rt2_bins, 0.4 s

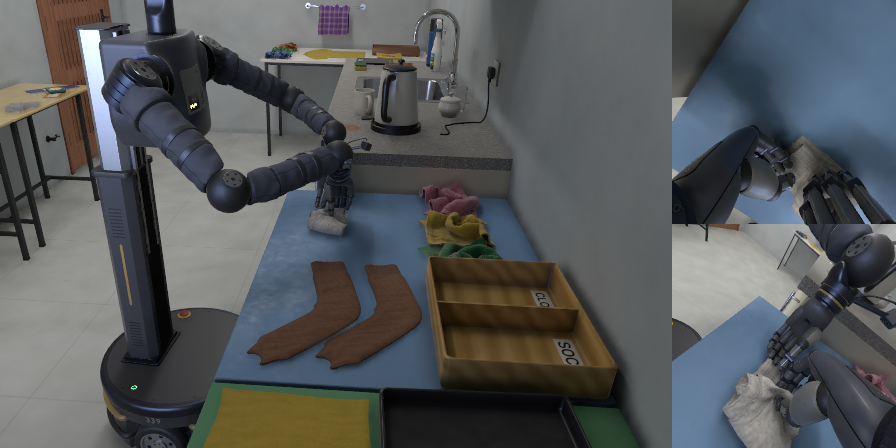R 496 -10 43, -4 -4 -100, -5 100 -3, 5, tips 16 39 123, 21 60 125, 4 59 125, -13 56 122, -27 57 109. L 479 50 28, -10 -85 -52, -10 -51 85, 5, tips 15 -37 125, 21 -56 125, 4 -56 125, -13 -58 122, -27 -59 110. Base. Camera 697 -1381 670, -12 89 -43, 99 15 2

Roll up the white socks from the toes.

0 129 116 129 93 122 127 255 128 128 128 128 128 128 128 128 128 128 128 128 128 127 128 128 128 128 128 128 128 237 128 128 128 128 128 128 128 128 128 128 128 128 128 128 128 128 128 128
